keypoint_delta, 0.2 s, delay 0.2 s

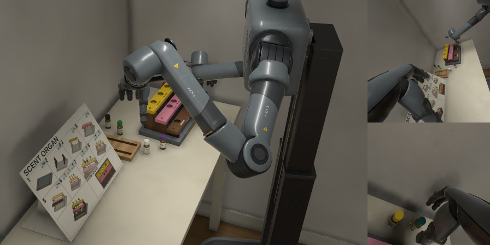R 151 1213 1930, 0 100 0, 54 0 84, 66, tips 17 6 124, 27 88 125, 6 88 125, -13 40 67. L -95 787 1134, -1 100 0, 30 1 -96, 96, tips 17 13 122, 29 -106 123, 6 -107 125, -18 -107 121. Base. Camera 1308, 2 59 81, 100 -4 0

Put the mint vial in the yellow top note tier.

R499529500505501505500499497t500500500i500500500m500499500r500500499 L500500500 B500500500
